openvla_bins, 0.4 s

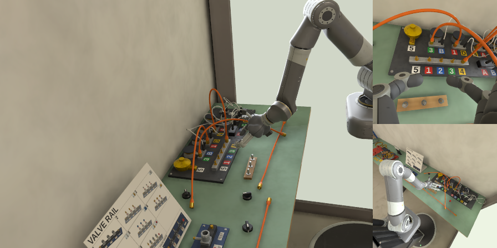R 241 67 1703, -55 47 69, 39 -59 71, 44, tips 0 -35 158, 30 125 157, 0 33 160, -30 124 157. Base. Camera 1019, -12 -88 -46

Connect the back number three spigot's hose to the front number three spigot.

185 79 158 117 120 59 74 128 128 128 128 128 128 128 128 128 128 128 128 128 128 128
